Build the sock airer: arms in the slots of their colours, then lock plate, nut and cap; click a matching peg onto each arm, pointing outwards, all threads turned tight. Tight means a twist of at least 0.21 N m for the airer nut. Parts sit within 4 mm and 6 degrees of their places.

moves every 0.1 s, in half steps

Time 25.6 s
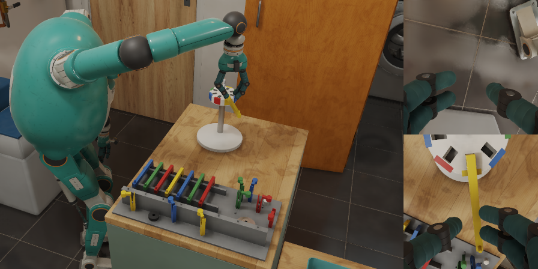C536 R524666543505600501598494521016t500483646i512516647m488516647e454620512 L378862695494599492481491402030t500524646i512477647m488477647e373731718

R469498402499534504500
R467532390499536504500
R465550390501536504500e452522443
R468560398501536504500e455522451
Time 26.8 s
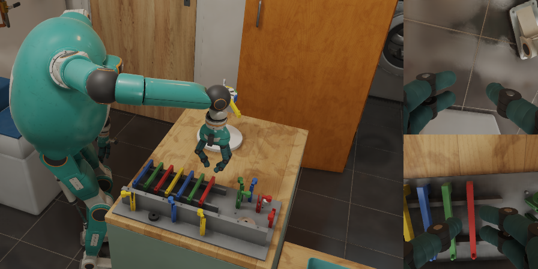C536 R510702495500600500594500466016t500483646i512516647m488516647e435634489 L378862695494599492481491402030t500524646i512477647m488477647e373731718

hold
R500500500
hold
R500500500
R500510502
R500524500
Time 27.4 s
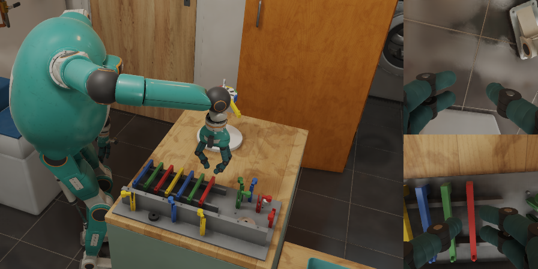C536 R510703495500600500594500466016t500483646i512516647m488516647e435634489 L378862695494599492481491402030t500524646i512477647m488477647e373731718

R500540500
R500552500
R500554500
R502546500e512504508
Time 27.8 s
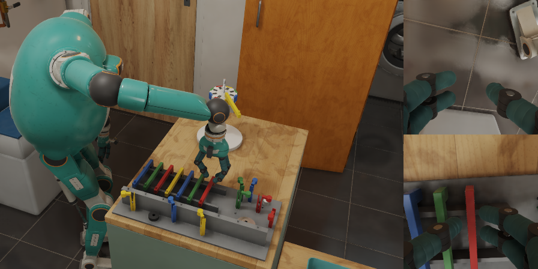C536 R510713495500600500594500466016t500483646i512516647m488516647e437636489 L378862695494599492481491402030t500524646i512477647m488477647e373731718

R502532500t500505500i500495500m500494500
R500518500
R500510500t500505500i500495500m500494500
Rt500505500i500494500m500494500
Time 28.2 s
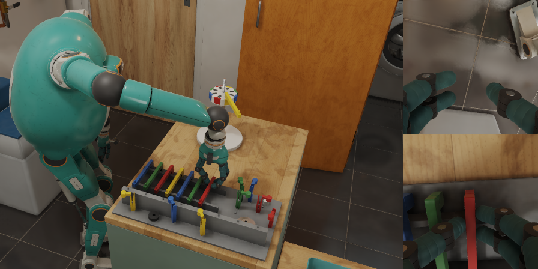C536 R510718495500600500594500466008t500487646i512512647m488512647e438636490 L378862695494599492481491402030t500524646i512477647m488477647e373731718

R500502500t500501500i500494500m500499500
Rt500508496i500494497m500493497
Rt500516492i500489494m500488494
Rt500522488i500485492m500483491
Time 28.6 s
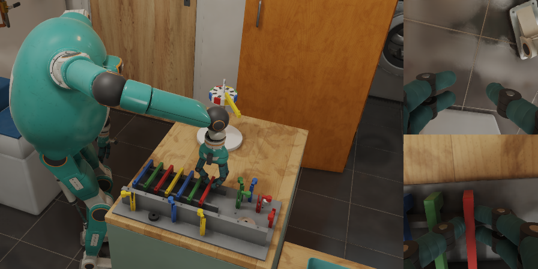C536 R510718496500600500594500466005t500488645i512510647m488510647e438636490 L378862695494599492481491402030t500524646i512477647m488477647e373731718

hold
R500492502
R499476506t500520490m500484493
R503454526
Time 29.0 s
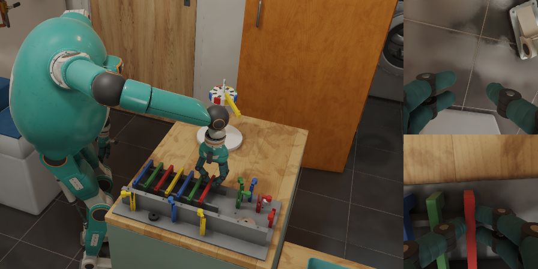C536 R510716496500600500594500466004t500489645i512510646m488510646e438636490 L378862695494599492481491402030t500524646i512477647m488477647e373731718

R506434558500504498500
R508422582498506498500
R508416592498506500500
R508416594500506500500
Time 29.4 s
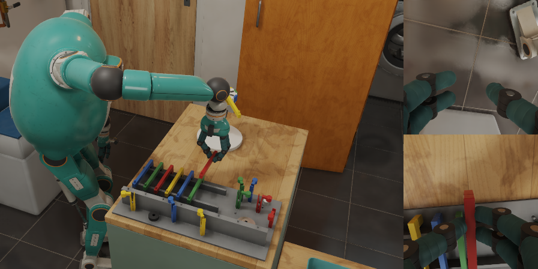C536 R511701511501600499593499463004t500489645i512510646m488510647e438632492 L378862695494599492481491402030t500524646i512477647m488477647e373731718

R509416596500506498500e519464529
R509416596500508498500
R509416596500508500500
R509422598500506500500
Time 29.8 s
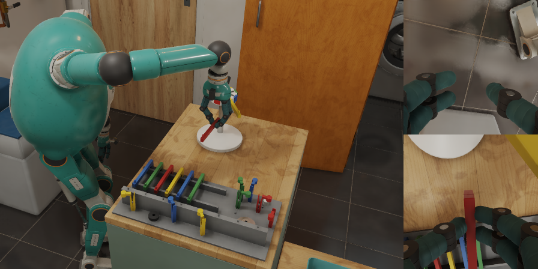C536 R512683532502600498591497458004t500489645i512510646m488510647e443624499 L378862695494599492481491402030t500524646i512477647m488477647e373731718

R509422600500506498500
R508432594500506498500e530462554
R509450584500506500500e528466554
R506476560500504500500
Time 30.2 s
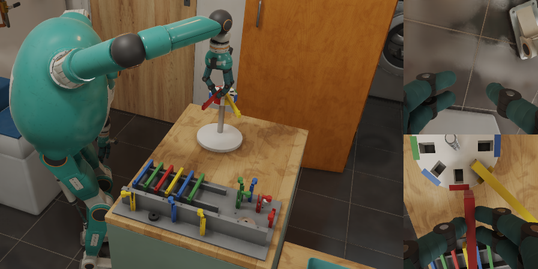C536 R513668552504600498588496454004t500489645i512510646m488510647e450617510 L378862695494599492481491402030t500524646i512477647m488477647e373731718

R503504530
R500514510
hold
hold
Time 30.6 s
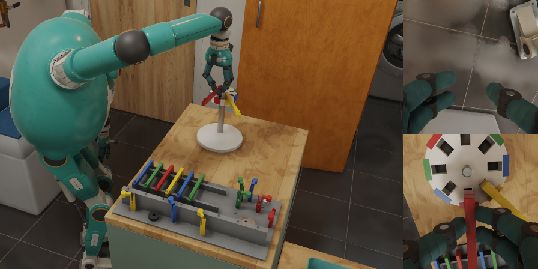C536 R514669556503600498588496453004t500489645i512510646m488510647e451616512 L378862695494599492481491402030t500524646i512477647m488477647e373731718

hold
hold
R502504498
R502506498
R500508500
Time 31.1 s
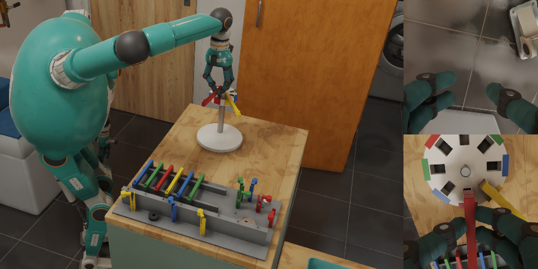C536 R514670556504600498588496453004t500489645i512510646m488510647e451617512 L378862695494599492481491402030t500524646i512477647m488477647e373731718

R498510500
R500510500
R500510500
R500512500
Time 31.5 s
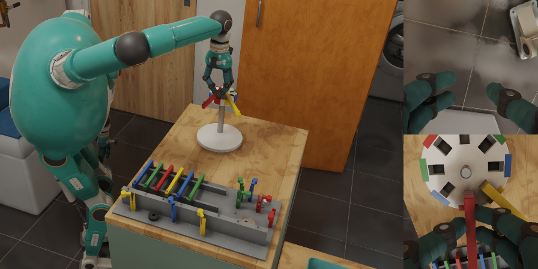C536 R514672556504600498588496453004t500489645i512510646m488510647e451617512 L378862695494599492481491402030t500524646i512477647m488477647e373731718

R500512500
R500512500
R500512500
R500510500
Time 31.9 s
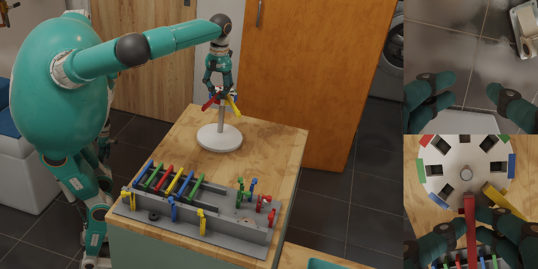C536 R514675556504600498588496453004t500489645i512510646m488510647e452618511 L378862695494599492481491402030t500524646i512477647m488477647e373731718

R500510500
hold
hold
hold
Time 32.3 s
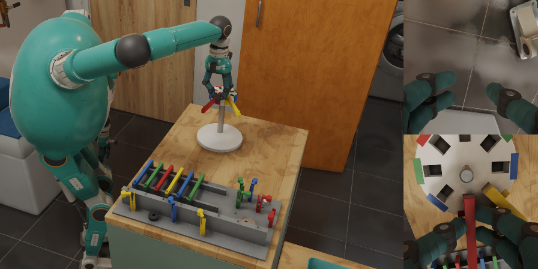C536 R514676556504600498588496453004t500489645i512510646m488510647e452619511 L378862695494599492481491402030t500524646i512477647m488477647e373731718

R500502500t500510496i500492497m500491497
Rt500499500i500499500m500499500
Rt500499500i500501500m500501500
Rt500498500i500503500m500503500
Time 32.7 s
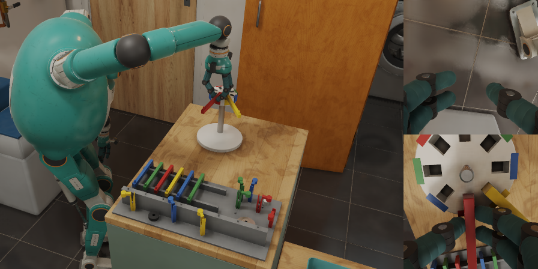C536 R514676556504600498588496453007t500487645i512511647m488511647e452619511 L378862695494599492481491402030t500524646i512477647m488477647e373731718

Rt500497500i500504500m500504500
Ri500504500
Rt500497500i500504500
Rt500500499
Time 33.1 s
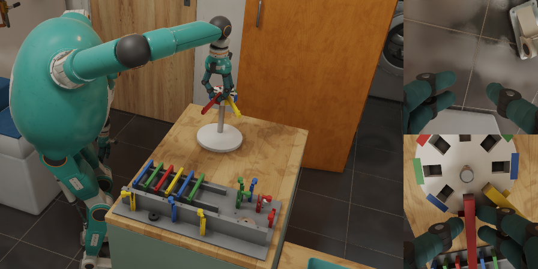C536 R514676556504600498588496453013t500484645i512514646m488515647e452619511 L378862695494599492481491402030t500524646i512477647m488477647e373731718

Ri500503500
hold
hold
Ri500500501
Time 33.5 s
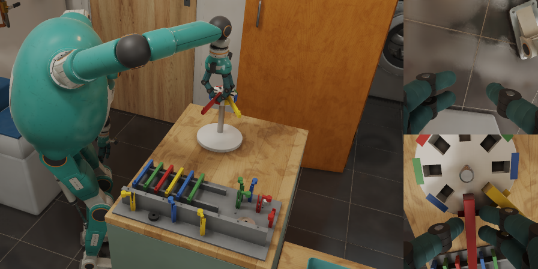C536 R514676556504600498588496453014t500485644i512516646m488515647e452619511 L378862695494599492481491402030t500524646i512477647m488477647e373731718

R502490500i500499500
R500476500
R496456489t500499501m500502500
R492438467500498500500t500498501i500501500m500502499
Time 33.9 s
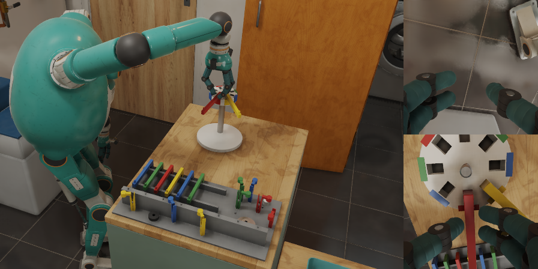C536 R514671555504600498588496453014t500485644i512516646m488515647e451618511 L378862695494599492481491402030t500524646i512477647m488477647e372731718

R485444438500496500500i500501500e469490475
R478472408500492502500e456504455
R473502391500492502500e449520442
R472526389501492504500
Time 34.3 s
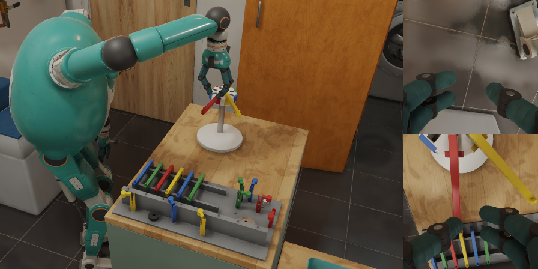C536 R510665537503600499590497457016t500483645i512517646m488517646e443619502 L377862695494599492481491402030t500524646i512477647m488477647e373731718

R473536393500492502500
R476548399500492502500
R477562404500494502500
R478570410500494502500
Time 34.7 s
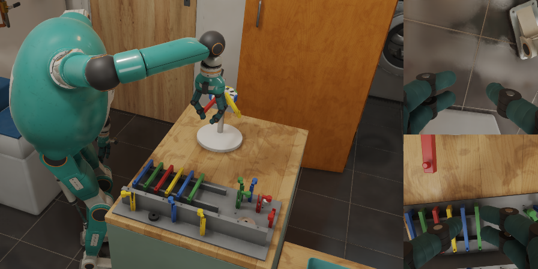C536 R505674515501600500593499462016t500483645i512517646m488517646e434627491 L378862695494599492481491402030t500524646i512477647m488477647e373731718

R480580420500494502500
R484588434
R487588451500496500500
R493580469
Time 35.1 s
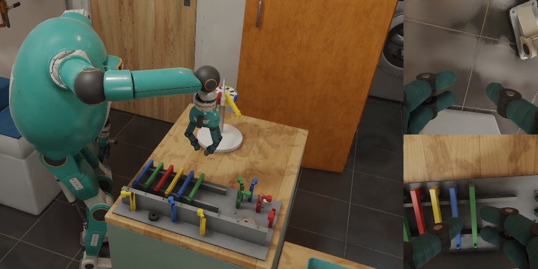C536 R502693501500600500594500466016t500483645i512517646m488517646e428633486 L378862695494599492481491402030t500524646i512477647m488477647e373731718

R497560484
R499540494
R500522500
hold
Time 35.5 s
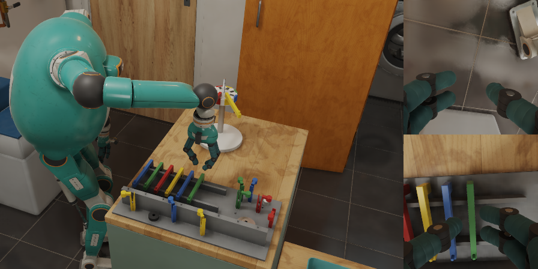C536 R501702498500600500594500466016t500483645i512517646m488517646e427635485 L378862695494599492481491402030t500524646i512477647m488477647e373731718

hold
hold
hold
R500516500
R500534500
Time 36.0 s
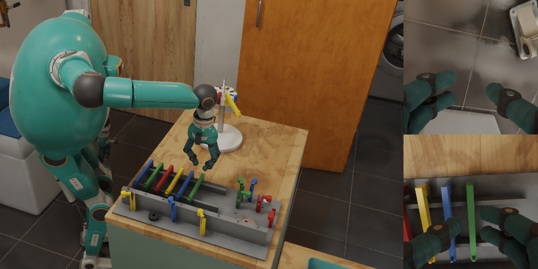C536 R501704499500600500594500466016t500483645i512517646m488517646e427635485 L378862695494599492481491402030t500524646i512477647m488477647e373731718

R500550500e511498506
R502554500e513498506
R502548500498500500500
R500540498t500504500i500497500m500496500
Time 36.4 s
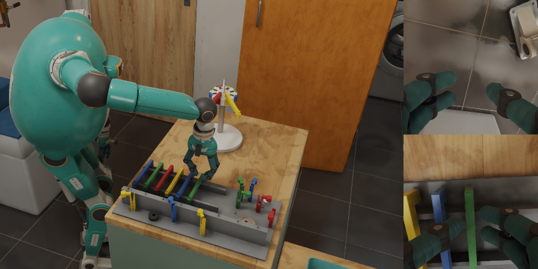C536 R501714498500600500594500466017t500483645i512517646m488517646e430635486 L378862695494599492481491402030t500524646i512477647m488477647e373731718

R500526500i500496500
R500516500t500505500i500496500m500496500
R500508500t500505500i500496500m500496500
Rt500505500i500496500m500496500
